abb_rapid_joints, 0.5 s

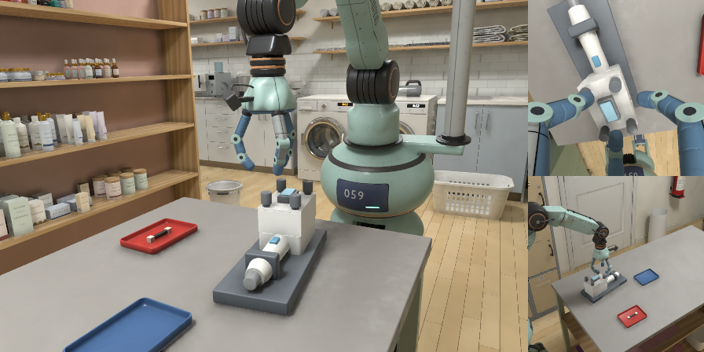R joints 5 23 93 1 55 126, 504 -45 984, 0 0 -100, -66 -75 0, 55, tips 0 -37 147, 31 18 147, -30 18 147. Torso joints 256. Base. Camera 1120 284 1145, -84 -47 -26, -48 88 -3
MoveAbsJ [5.0,22.8,92.8,0.9,55.4,126.0], vmax, fine, tool0;
g_MoveTo 55.4;
Set_thumb [0.0,-36.5,146.8];
Set_index [30.9,17.6,147.0];
Set_middle [-30.3,17.5,146.7];
Set_torso [256.0];
Set_base [0.0,0.0,0.0];

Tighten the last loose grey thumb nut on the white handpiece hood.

MoveAbsJ [5.0,9.3,104.4,0.9,57.4,126.0], vmax, fine, tool0;
g_MoveTo 59.8;
Set_thumb [0.0,-38.1,146.7];
Set_index [33.1,19.2,146.9];
Set_middle [-32.6,18.6,146.7];
Set_base [0.0,-0.2,0.0];
